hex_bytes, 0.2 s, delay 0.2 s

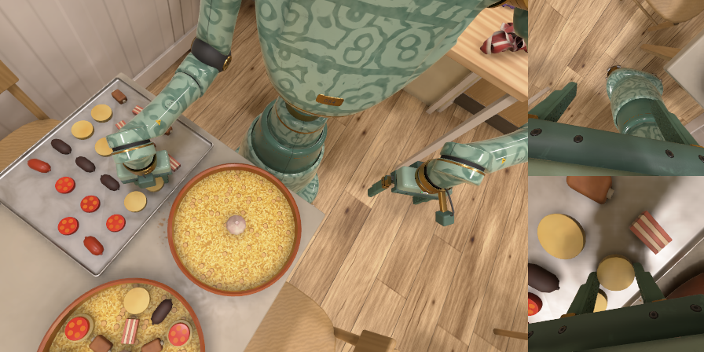R -177 746 252, 0 100 0, 96 0 27, 51. L 425 628 204, -1 100 1, -99 -1 12, 110. Base. Camera 1518, 14 93 35, 99 -15 0

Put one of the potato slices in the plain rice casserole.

7498D86278047FD65B8FC800800800800800800000800800800
